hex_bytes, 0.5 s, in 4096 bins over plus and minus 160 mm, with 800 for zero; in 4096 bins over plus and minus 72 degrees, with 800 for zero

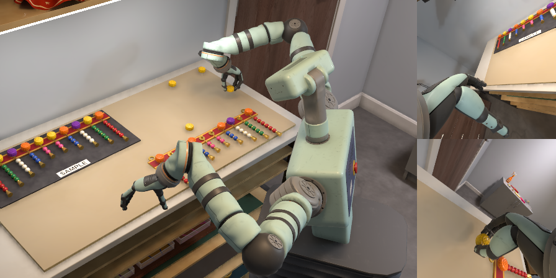R 183 1155 1813, 0 100 1, 89 0 47, 22, tips 13 22 105, 18 56 105, 3 56 105. L -68 1046 1060, 0 100 0, 100 0 1, 81, tips 13 10 103, 18 -89 104, 3 -90 105. Base. Camera 1227, 5 61 79, 100 -9 0

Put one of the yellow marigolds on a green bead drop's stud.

3047308838027F9948E9F8008008008008008008008008007FB7FF801800800800000800800800800800800800800800800800800
